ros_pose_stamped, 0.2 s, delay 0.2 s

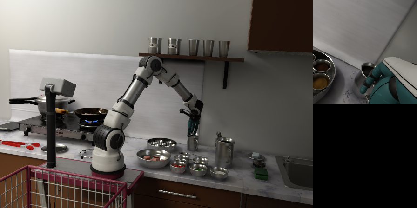R 799 -413 142, 4 17 -98, 100 -4 3, 4, tips 15 31 125, 21 67 125, 5 34 91, -12 68 122. Camera -991 -666 641, 95 25 -17, 27 -96 5
pose: {position: {x: 0.7994, y: -0.4131, z: 0.1420}, orientation: {x: -0.717, y: -0.692, z: -0.073, w: 0.049}}
gripper: {position: 0.0045}
thumb: {thumb_x: 0.0154, thumb_y: 0.0310, thumb_z: 0.1247}
index: {index_x: 0.0212, index_y: 0.0673, index_z: 0.1255}
middle: {middle_x: 0.0053, middle_y: 0.0337, middle_z: 0.0914}
ring: {ring_x: -0.0124, ring_y: 0.0680, ring_z: 0.1219}

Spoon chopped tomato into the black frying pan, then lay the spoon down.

pose: {position: {x: 0.8032, y: -0.4466, z: 0.1141}, orientation: {x: -0.684, y: -0.728, z: -0.028, w: 0.023}}
gripper: {position: 0.0042}
thumb: {thumb_x: 0.0153, thumb_y: 0.0312, thumb_z: 0.1247}
index: {index_x: 0.0211, index_y: 0.0671, index_z: 0.1250}
middle: {middle_x: 0.0053, middle_y: 0.0334, middle_z: 0.0911}
ring: {ring_x: -0.0126, ring_y: 0.0678, ring_z: 0.1221}
